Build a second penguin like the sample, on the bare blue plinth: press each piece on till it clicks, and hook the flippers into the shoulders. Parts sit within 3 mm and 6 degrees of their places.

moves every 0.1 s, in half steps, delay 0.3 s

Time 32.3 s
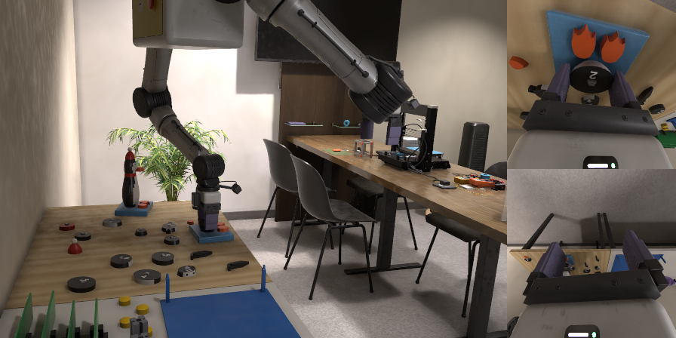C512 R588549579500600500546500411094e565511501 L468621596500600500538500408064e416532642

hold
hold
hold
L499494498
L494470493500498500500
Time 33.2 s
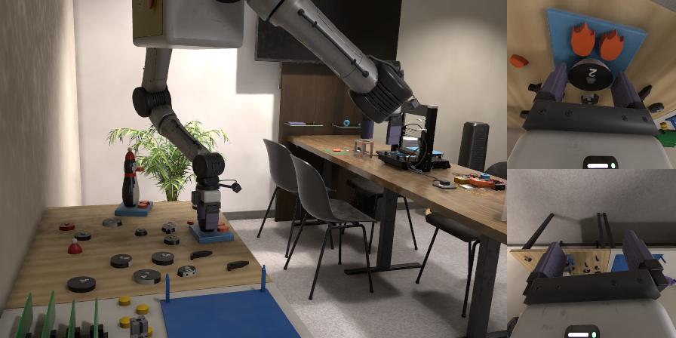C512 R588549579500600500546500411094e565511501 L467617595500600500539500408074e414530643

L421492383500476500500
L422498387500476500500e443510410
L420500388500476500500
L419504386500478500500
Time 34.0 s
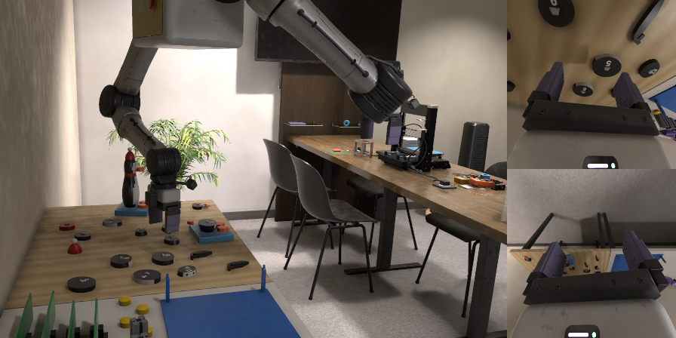C512 R588549579500600500546500411094e565511501 L437611553500600500565500424083e393533612

L422526389500478500500
L422526389500478500500
L423524391500478500500
L434522407500480500500
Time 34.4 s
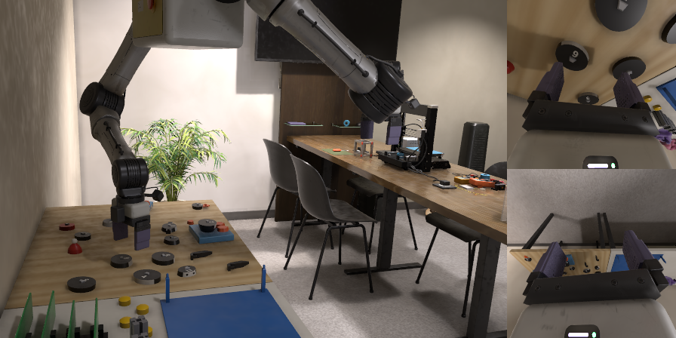C512 R588549579500600500546500411094e565511501 L421616530500600500577500436083e388530591

L450516427500484500500
L472510462
L490504486
L499502502
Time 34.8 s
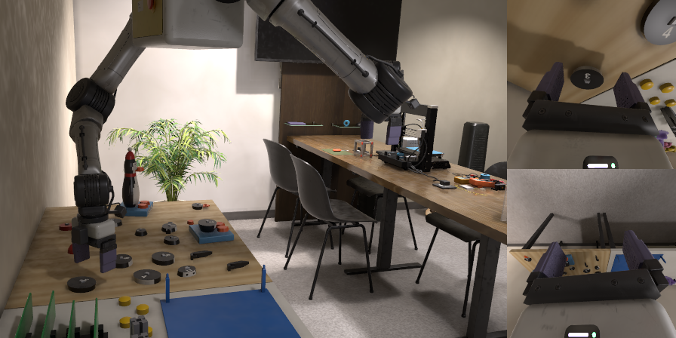C512 R588549579500600500546500411094e565511501 L406621509501600500586500448083e389527572

hold
L500502500
L500516500501496502500
L500530500
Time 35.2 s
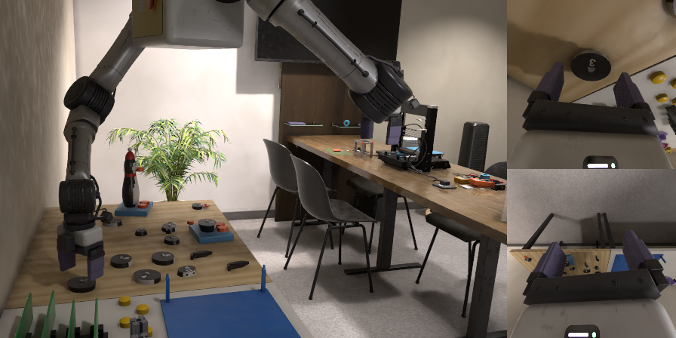C512 R588549579500600500546500411094e565511501 L404621506501600500587500450083e389527570

L500534500500496500500
L498530501
L498520501
L500512500500500500460
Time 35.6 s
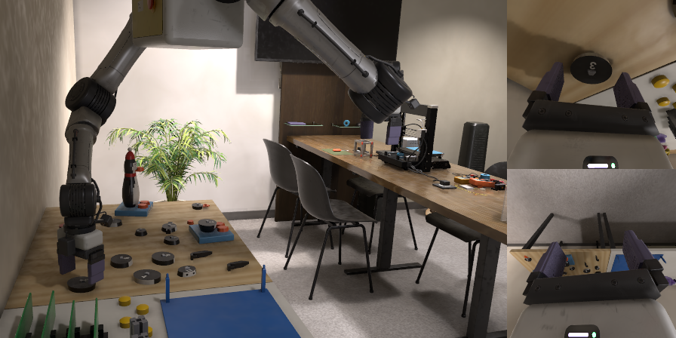C512 R588549579500600500546500411094e565511501 L404625506500600500588500452083e393528568

L500506500500500500460
L500502500500500500460
hold
L500500500498500501460
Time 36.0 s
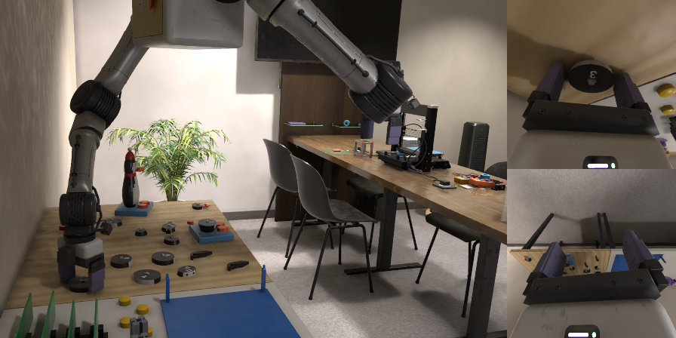C512 R588549579500600500546500411094e565511501 L403629506500600500588500453083e395529566

L500500500498500501460
L500500500500500500490
L500500500500500500490
L500494500500500500490
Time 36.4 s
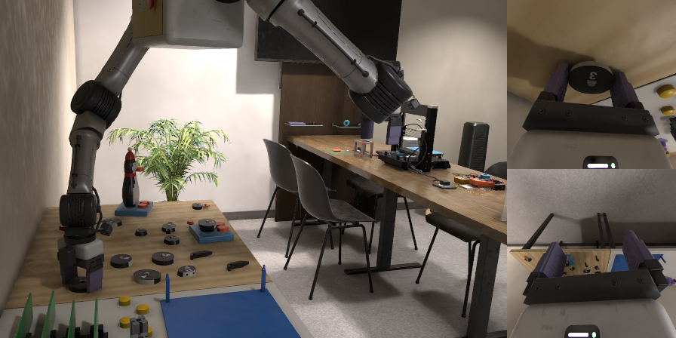C512 R588549579500600500546500411094e565511501 L404629506500600500588500453068e395529567

L504468507500504500500
L512442519500508500500
L534436555500514500500
L561444589502520499500
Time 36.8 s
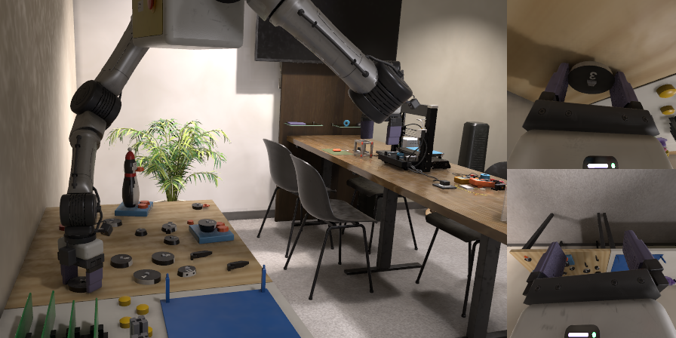C512 R588549579500600500546500411094e565511501 L404628506500600500588500452067e393529568

L579458608502524499500
L580468612500524500500
L581474614500524500500
L581476616500524500500
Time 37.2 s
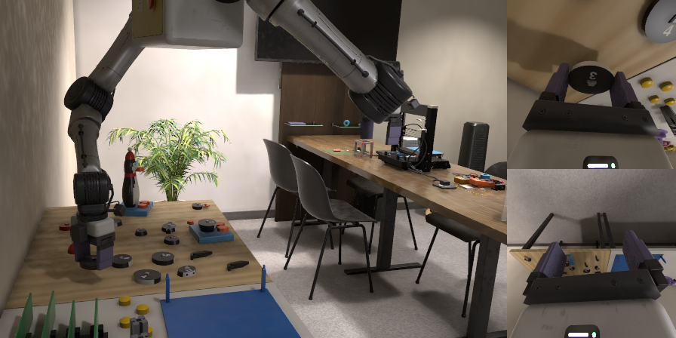C512 R588549579500600500546500411094e565511501 L412616518500600500582500443067e385528586

L583480616499524498500
L583484614499524498500
L581490616502524499500
L581496614502524499500
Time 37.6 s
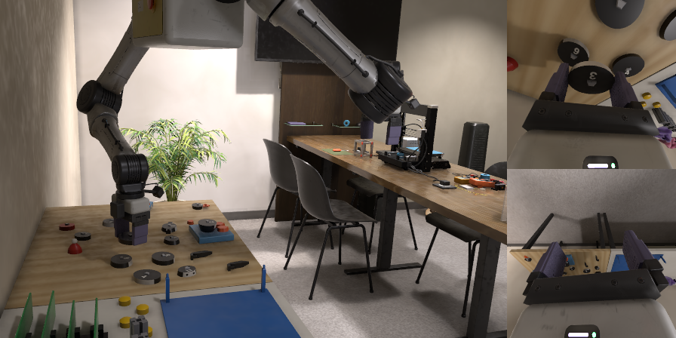C512 R588549579500600500546500411094e565511501 L429610541499600500571500430067e389531607

L581502614500524500500
L581504614500524500500
L581504614500524500500
L580504610500524500500
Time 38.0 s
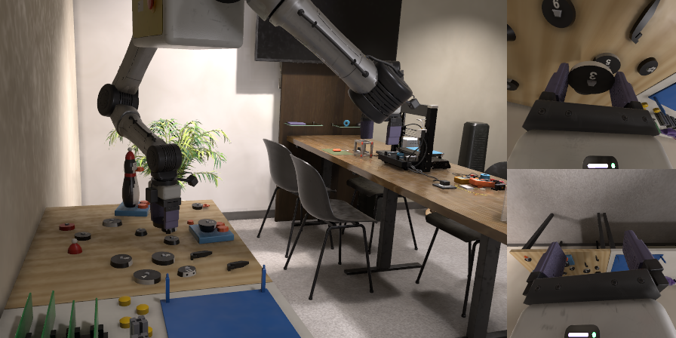C512 R588549579500600500546500411094e565511501 L446608565500600500558500418067e399532626

L567502595500520500500
L553502576500514500500
L529502544500508500500
hold
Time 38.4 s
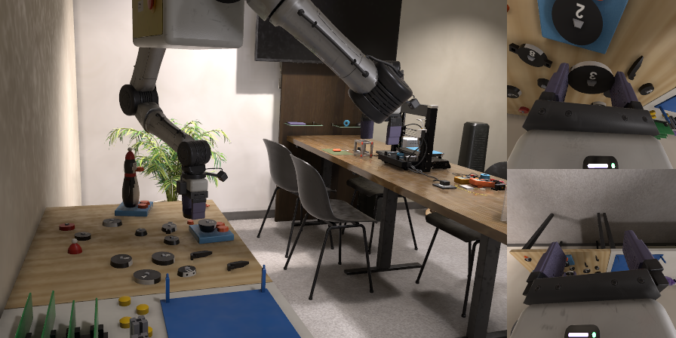C512 R588549579500600500546500411094e565511501 L462609588500600500543500410067e410529642

hold
hold
hold
hold
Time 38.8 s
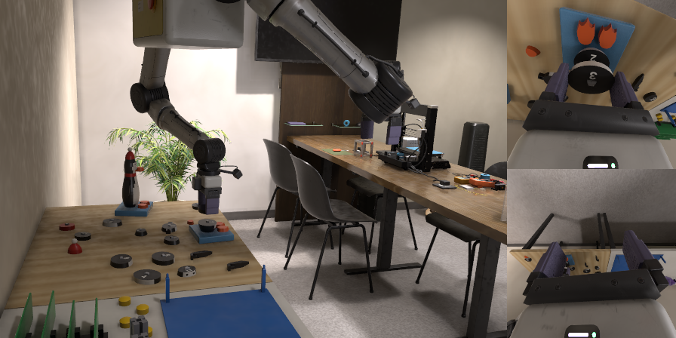C512 R588549579500600500546500411094e565511501 L468609596500600500538500408067e413528646

L500514500
L502528499
L502532499
L500528500
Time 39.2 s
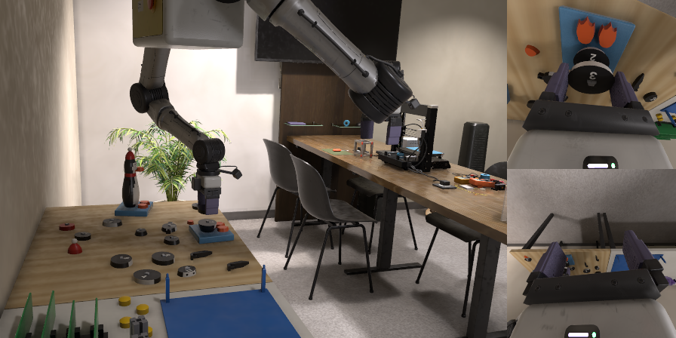C512 R588549579500600500546500411094e565511501 L468610596500600500538500408067e413528645

L498522501
L500518500
L502516499
L500516500
